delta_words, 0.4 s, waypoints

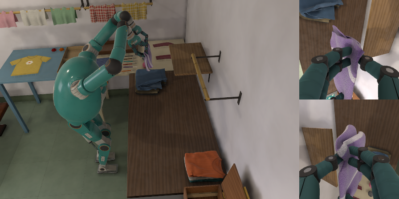R -80 884 1443, 50 87 1, -86 50 -8, 6, tips 0 -18 144, 12 6 147, -12 4 146. L -81 882 1575, 48 88 0, 87 -48 7, 3, tips 0 18 146, 12 -2 147, -12 -2 146. Base. Camera 2170, -3 67 74, 100 5 0

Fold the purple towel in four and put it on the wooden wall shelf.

R right 1 near 1 tipaway 0 close 6t500516494i500487494m500490495 L right 1 tipaway 0 close 3t500481492i500514493m500512494 B457435499
